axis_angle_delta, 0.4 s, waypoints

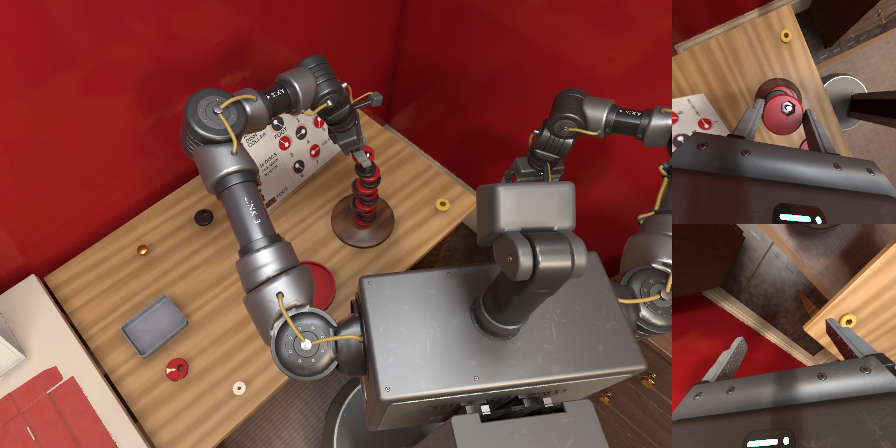R 505 -329 187, 0 0 -100, 0 100 0, 110. L 579 91 317, 0 -41 -91, -100 2 0, 54. Base. Camera -145 237 1210, 51 -5 -86, -11 -99 -1

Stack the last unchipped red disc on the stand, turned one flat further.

right position: 0.0 0.0 0.0
left position: 0.0 0.0 -0.6; gripper: 4.5
base: 0.0 0.0 0.0
